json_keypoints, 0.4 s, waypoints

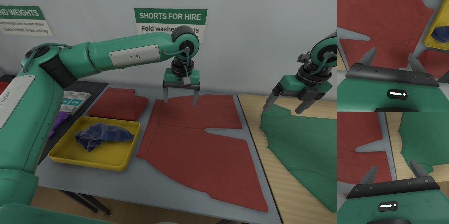R 554 -334 1017, 7 0 -100, 0 -100 0, 97. L 552 28 1014, 5 0 -100, -1 100 0, 96. Base. Head 9 43. Camera 137 11 1343, 72 11 -69, 15 -99 0
{"right": {"points": [545.0, -334.0, 1136.5, 553.6, -275.3, 1016.9, 554.2, -392.3, 1016.8]}, "left": {"points": [545.9, 27.7, 1133.6, 551.0, 85.9, 1013.8, 552.1, -30.1, 1013.6]}, "base": [0.0, 0.0, 0.000], "head": [0.149, 0.753]}

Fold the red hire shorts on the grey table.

{"right": {"points": [629.7, -304.8, 1110.9, 653.2, -251.0, 993.3, 653.9, -358.0, 993.2]}, "left": {"points": [606.2, 72.3, 1107.7, 621.2, 125.1, 988.6, 622.5, 19.1, 988.9]}, "base": [-0.1, 0.1, 0.000]}
